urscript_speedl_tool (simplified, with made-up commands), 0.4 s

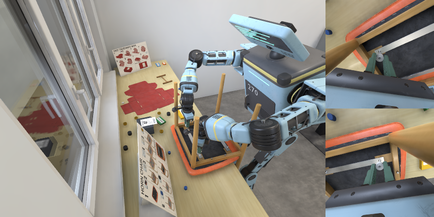R 113 837 868, 0 100 0, -23 0 97, 21. L 167 838 652, 1 100 -1, 44 0 90, 21. Base. Camera 945, -4 62 78, 100 6 0

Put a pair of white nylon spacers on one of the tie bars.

right: speedl(in_tool([-0.009, 0.001, 0.042, 0.00, 0.00, 0.00]), a=5)
right: rq_move(255)
left: speedl(in_tool([-0.005, 0.001, 0.043, 0.00, 0.00, 0.00]), a=5)
left: rq_move(252)
set_base([0.000, 0.000, 0.000])
